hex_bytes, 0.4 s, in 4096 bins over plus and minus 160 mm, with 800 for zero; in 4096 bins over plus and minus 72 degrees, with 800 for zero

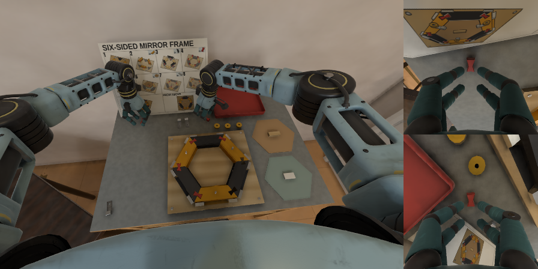R 11 547 454, -12 99 7, -56 -1 -83, 22, tips 19 -19 131, 19 19 131, -19 19 131, -19 -19 131. L -272 549 415, -1 99 -14, 100 0 -10, 21, tips 19 19 131, 19 -19 131, -19 -19 131, -19 19 131. Base. Head -5 58. Camera 587, 0 85 53, 100 0 0

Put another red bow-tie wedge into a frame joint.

8037FA80C800800800CE2800800800800800800800800800800800800800800800800800800CF3800800800800800800800800800800800800800800800800800
